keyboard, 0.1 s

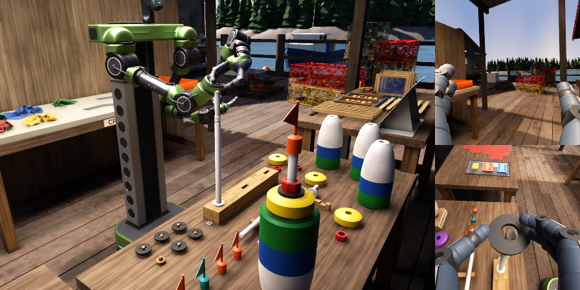R 8 189 1159, -58 53 -62, -79 -17 59, 42, tips 0 -30 145, 12 23 146, -12 33 146. L 38 414 2044, 20 -38 90, 98 12 -17, 126, tips 0 75 145, 12 -74 147, -12 -74 147. Base. Camera 726, 0 34 94, 100 1 0

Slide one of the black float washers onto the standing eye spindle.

R> a4 f6 s1 x15
